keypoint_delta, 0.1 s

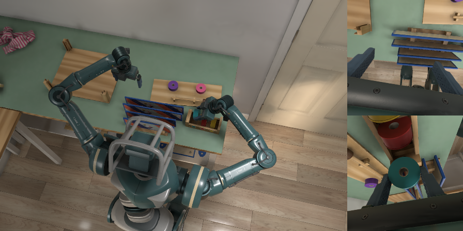R 84 1489 720, -56 82 15, -27 -1 -96, 55. L -252 1333 818, 0 100 0, 94 0 -34, 110. Base. Camera 1601, -2 90 43, 100 3 0

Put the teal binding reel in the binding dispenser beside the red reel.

R501517499497500490502500509 L500500500 B500500500
